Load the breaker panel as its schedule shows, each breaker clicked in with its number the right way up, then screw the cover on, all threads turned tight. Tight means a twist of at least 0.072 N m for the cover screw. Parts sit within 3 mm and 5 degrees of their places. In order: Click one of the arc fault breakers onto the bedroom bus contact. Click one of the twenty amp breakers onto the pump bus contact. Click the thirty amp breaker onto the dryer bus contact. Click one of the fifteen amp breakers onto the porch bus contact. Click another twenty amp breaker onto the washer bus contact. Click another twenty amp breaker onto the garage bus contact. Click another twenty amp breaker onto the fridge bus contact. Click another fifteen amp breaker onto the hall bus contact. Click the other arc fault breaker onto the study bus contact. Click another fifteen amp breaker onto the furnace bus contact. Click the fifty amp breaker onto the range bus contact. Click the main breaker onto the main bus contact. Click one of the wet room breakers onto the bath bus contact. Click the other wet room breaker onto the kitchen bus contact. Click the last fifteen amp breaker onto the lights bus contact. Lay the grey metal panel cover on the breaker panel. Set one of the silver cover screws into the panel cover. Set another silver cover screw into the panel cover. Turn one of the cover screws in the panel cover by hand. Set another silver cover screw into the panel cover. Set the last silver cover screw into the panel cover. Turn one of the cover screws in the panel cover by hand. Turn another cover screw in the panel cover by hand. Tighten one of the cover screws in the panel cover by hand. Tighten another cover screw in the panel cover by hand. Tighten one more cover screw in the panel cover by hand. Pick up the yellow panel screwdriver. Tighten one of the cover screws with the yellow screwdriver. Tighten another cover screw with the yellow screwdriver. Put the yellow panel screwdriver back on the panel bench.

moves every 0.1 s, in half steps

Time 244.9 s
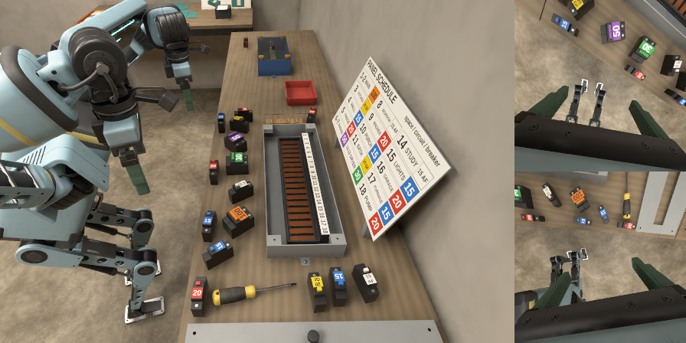C543 R444594354500600500533500405110e380569323 L442616461500600499533499406110e402584523

R500500500500500500460 L500500500500500500460
R508512476489512483460e490520480 L496518505500512500460
R521530439470532457460e462538463 L489546512500532500462
R519546436477534448471 L486566516501546502500
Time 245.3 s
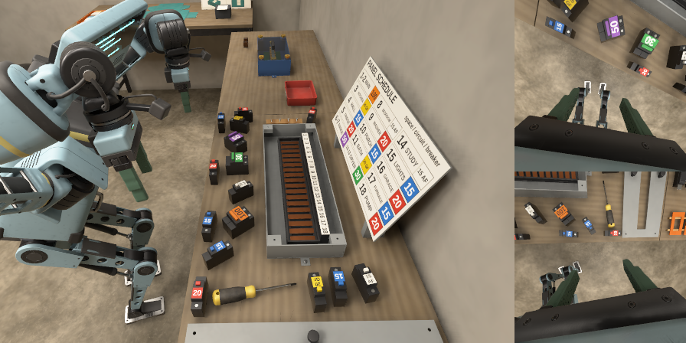C543 R447598346518597486517483403072e377573319 L441622462500600499518499402067e403587526

R507560462501516457500 L486568519500548500500
R499570484519502467500 L486566519500548500500
R494572499528494473500 L486564516500546500500
R490568511533486477500e458612453 L486562516501544502500
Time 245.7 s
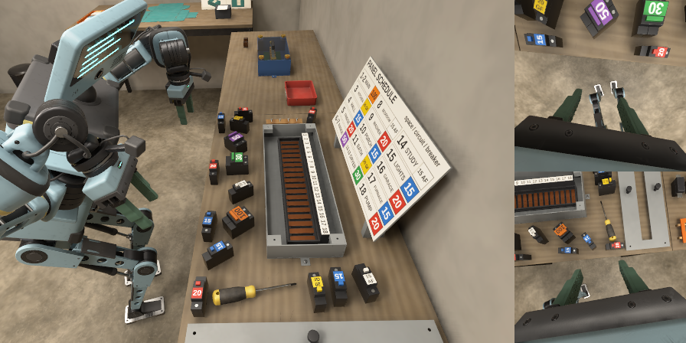C543 R446613343541591500513494401065e367593306 L438636466501600499484500401065e405596533

R487564517536482482500 L486560516501542502500
R485560521539480483500 L488558515500542500500e501532523
R482560531546472483500 L490558511500540500500
R477558543553466483500 L490558511501538502500
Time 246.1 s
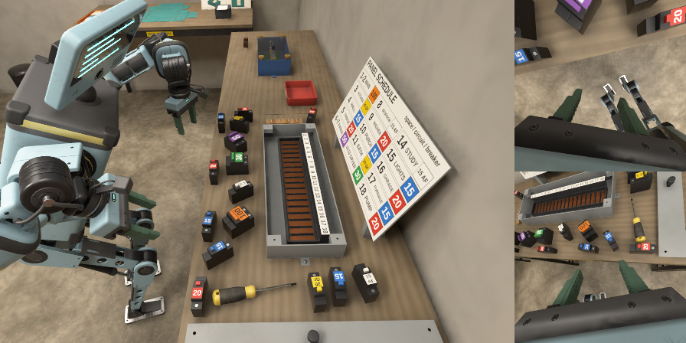C543 R444625348549582530528517406065e356616301 L436648469501600500458500409065e406604539

R480552562553462490500 L493544507501530502500
R488542589546458497500 L498520504
R501544602523462509500 L501504502500504500500
R516558599490474521500
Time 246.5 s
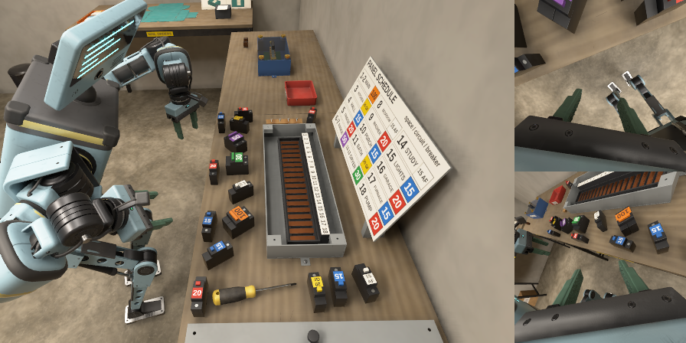C543 R442637367534567566554543428065e357630300 L435653470500600500445500416065e406608540

R527562583467486526500e642450481
R528550558457494525500e658466492
R526536540455500522500
R525532536455502522500
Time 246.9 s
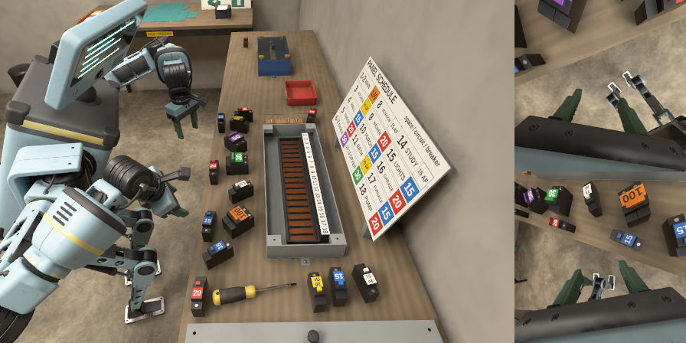C543 R448647379517589541550528418065e389622298 L435653470500600500446500416065e406608540

R526528533456502521500
R527526531455504519500
R525522529455504519500e655530584
R523520528455504519500e627508588
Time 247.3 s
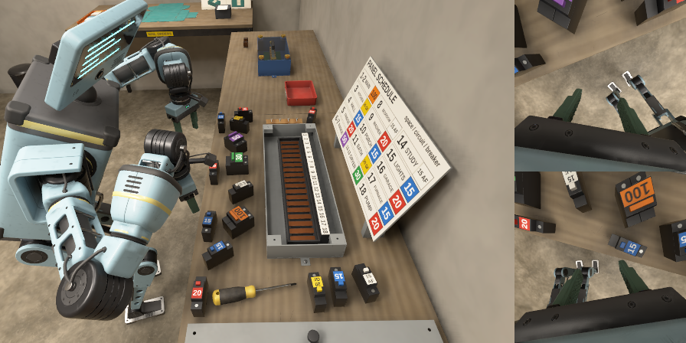C543 R453652386503599510545507411065e426629312 L435653470500600500446500416065e406608540

R514510517469502510500e575492562
hold
R499500498498500501500
hold
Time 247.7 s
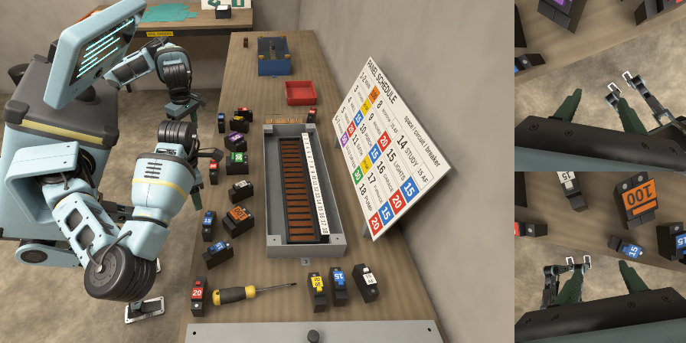C543 R454653387500600500545500411065e435628319 L435653469500600500446500416065e406608540

hold
hold
hold
L500500500 B502499497
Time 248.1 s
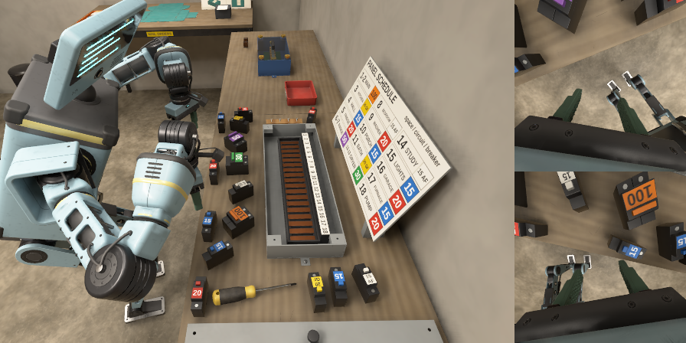C543 R454653387500600500545500411065e435628319 L435653470500600500446500416065e406608540

B508496487
R502502499 B518491472
B528486456
B535482444
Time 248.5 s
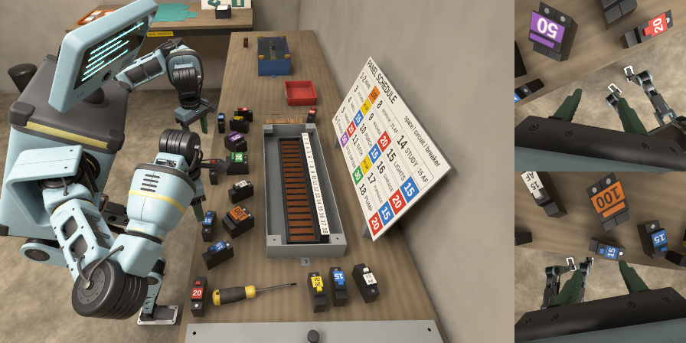C543 R458653378500600500538500407065e434628311 L445653461500600500439500420065e421608534

B541478435
B544476429
B545476428
B543477430
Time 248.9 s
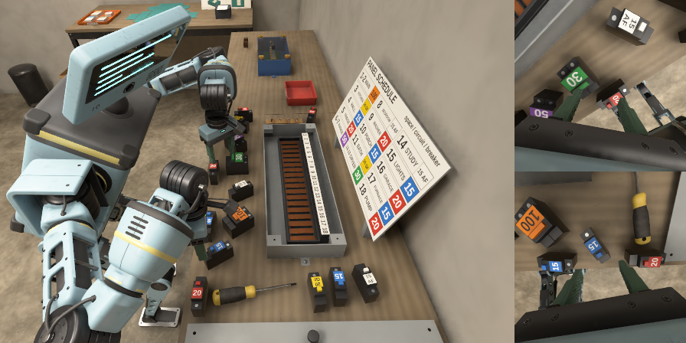C543 R465653347500600500516500401065e427628290 L472653431500600500423500436065e461608511

B539479436
B533482446
B526486459
B516491474
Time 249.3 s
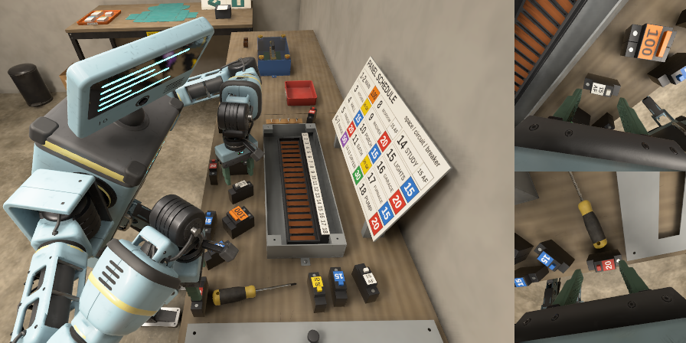C543 R466654326500600500501500400065e419628275 L485653408500600500414500449065e488608486

B507497489
hold
hold
hold
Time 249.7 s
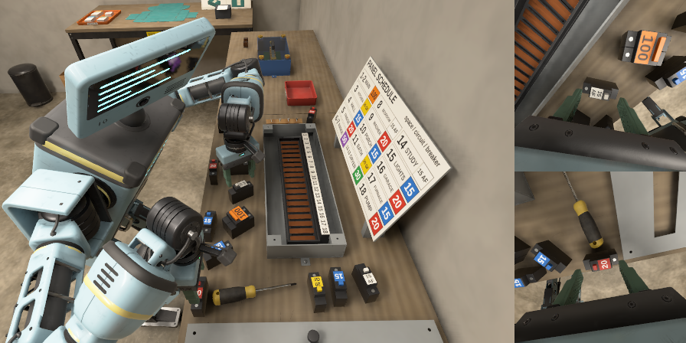C543 R466653325500600500500500400065e418628273 L485653408500600500414500449065e491608483

hold
hold
hold
R496524500500500500489 L498520504500500500489
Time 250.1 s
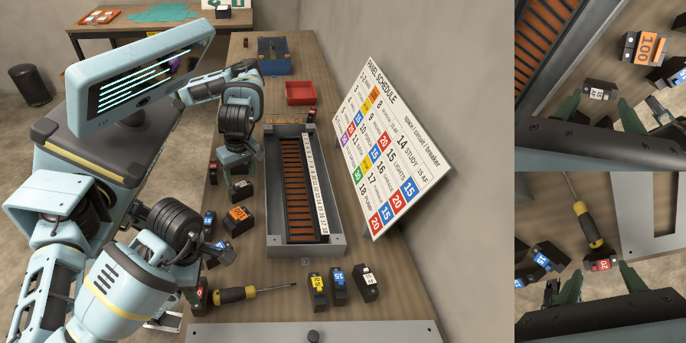C543 R466654325500600500500500400064e418628273 L486653407500600500414500449064e491608483

R494546502500502500500 L496540505498498501500
R494546502 L498542504
R498530501 L498530501
R500516500
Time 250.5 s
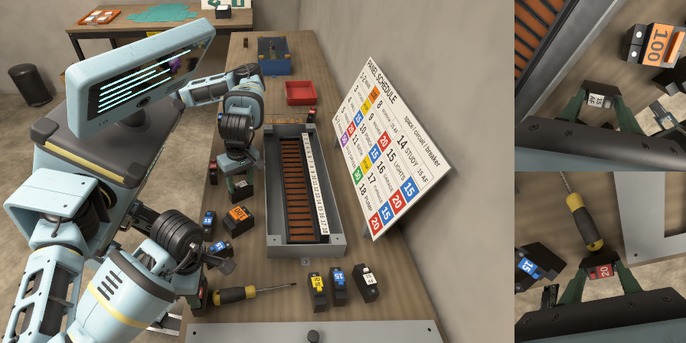C543 R465662325500600500499500400054e415631272 L485661408500600499414499449054e492612485

R500506500 L500504500
hold
hold
R500498500500500500478 L500500500500500500478
R500496500 L500498500
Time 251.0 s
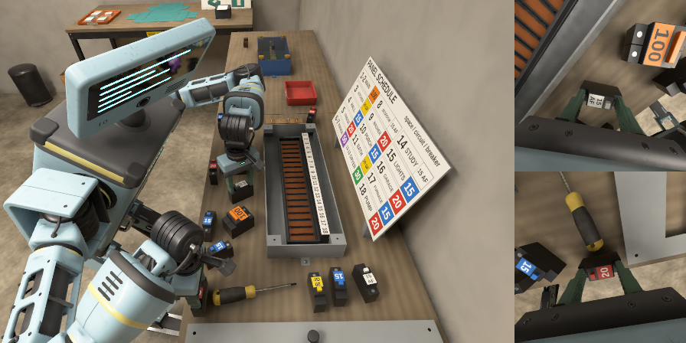C543 R465662325500600500499500400053e415631272 L485661408500600499414499449050e492613485

hold
R500498500 L500496500
R500496500 L500496500
L500494500
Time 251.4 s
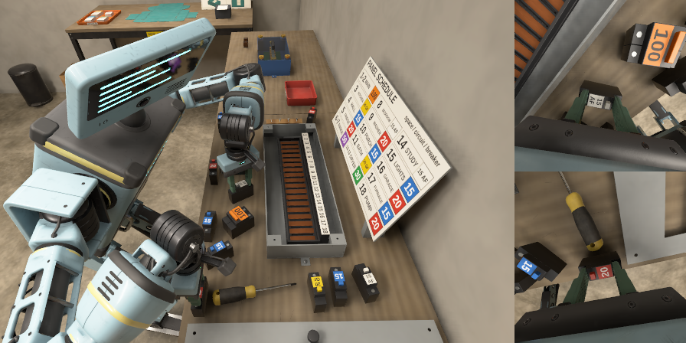C543 R465662325500600500499500400043e415631272 L485661408500600499414499449043e492613485

R500492500 L500492500
R500484500 L500484500
R504464502500502500500 L503466501500494500500
R513442509500508500500 L508446505500484500500
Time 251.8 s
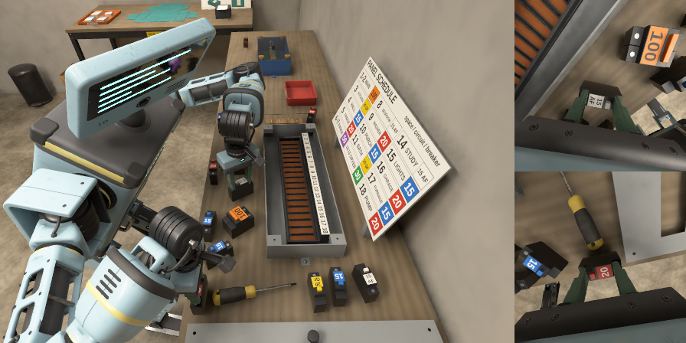C543 R465658325500600500498500400043e416630273 L485657408500600499415499447043e492611485

R538424526500526500500e563458521 L522430512500456500500e487452509
R566420544500544500500e581428534 L538426519502426499500e489464509
R588434560500560500500e587414547 L547440525502408499500e484458520
R601456569500572500500e583414559 L550460527499402498500e483458525
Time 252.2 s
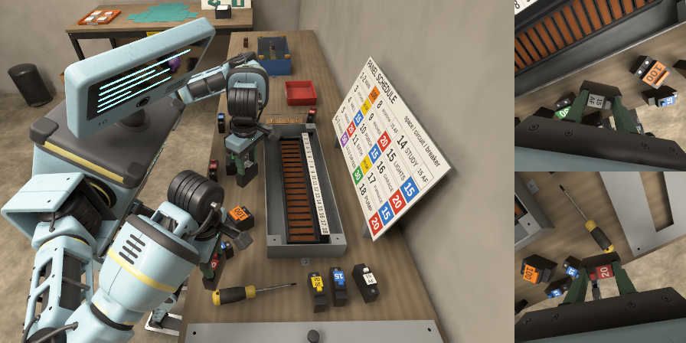C543 R478642334500600500469500405043e432617280 L492643412499600500449500414043e489602487

R606474570500576500500e583432568 L556472528499400498500e486470526
R609486571500578500500e586458576 L558482532499400498500e490480521
R613498573502578499500e586474583 L561490532502400499500e492486517
R613502573501576497500e580480589 L561494532502400499500e492488514
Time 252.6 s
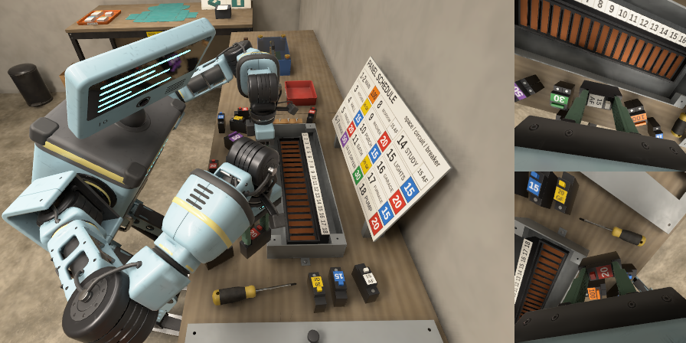C543 R501638349499600500422499437043e450606296 L504639418500600500520500402043e486597492

R611502574501576497500e576484596 L560498531499400498500e494492513
R607504572501574497500e568488604 L558498532499400498500e496492509
R593510564502566499500e556494595 L559500533502400499500e494492506
R574514550500552500500 L561502532502402499500e497494502
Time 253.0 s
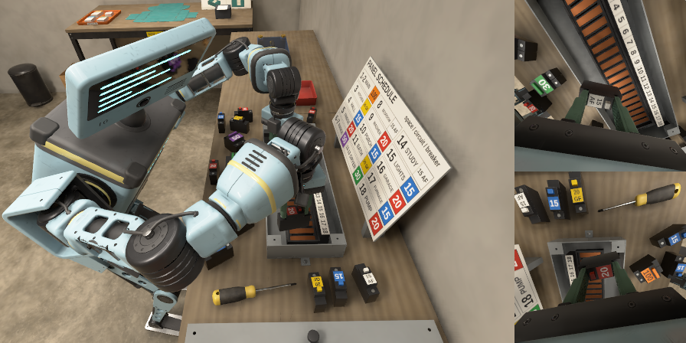C543 R523639364500600500401499485043e465603317 L517639425499600500581500442043e485595494

R543510527500530500500 L557504530501402497500e498496501
L550508527501408497500e500498500
R501504497502502499500 L531506516499440498500e500498500
R499502498
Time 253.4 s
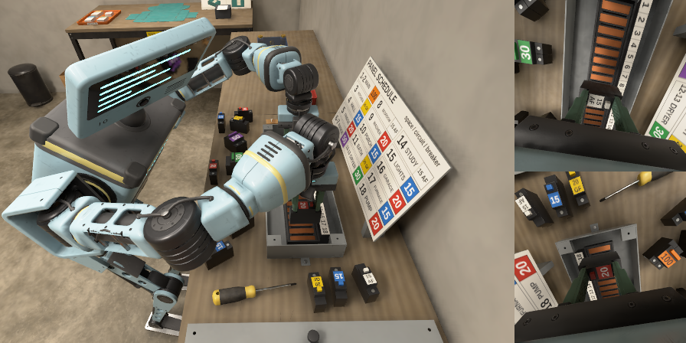C543 R528640367500600500400500499043e468603323 L528640430500600499600500500043e485595494

hold
hold
hold
hold
R502504499499500498500 L500504504
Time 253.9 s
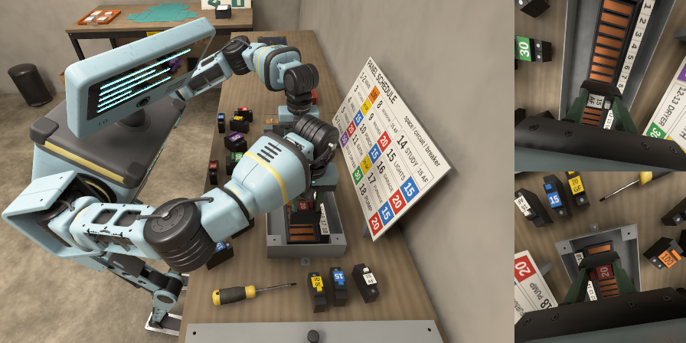C543 R528640367500600500400500499043e468603323 L528640430500600499600500501043e485595494

R505512497497500499500 L503512508
R503530498 L502530506498498501500
R502550499 L501548502
R499562498 L500560500500500500500
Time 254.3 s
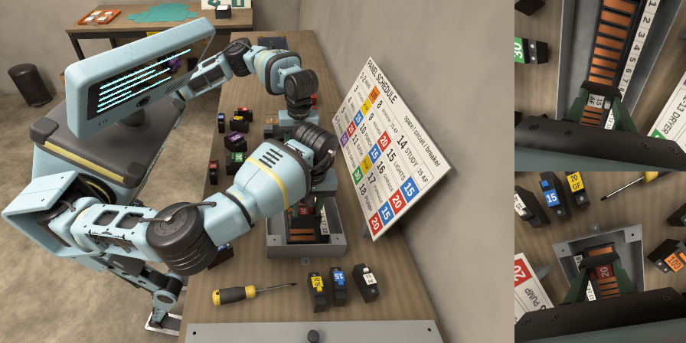C543 R529647367500600499400500499043e468606322 L528646432500600499600500502043e486598496

R500564500 L500562500
R500552500 L500552500
R500540500 L500542500
R498532501 L498534501e503508501
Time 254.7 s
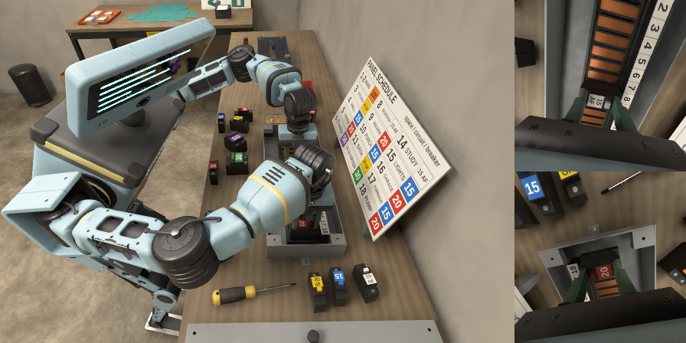C543 R529658367500600499400500499043e469612320 L528658431500600499600500501043e488604497

R500530500 L498530501
R499536498 L498536501
R499540498 L498540501
R499520498e501502497 L498520501
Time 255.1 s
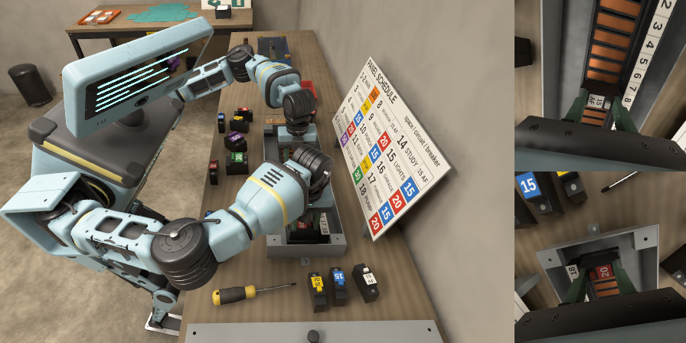C543 R529659367501600499400501499043e469613320 L528658431501600498600499501043e488603497

R499498498e497490499 L498500501
R499494498 L497494502
L497494502
hold
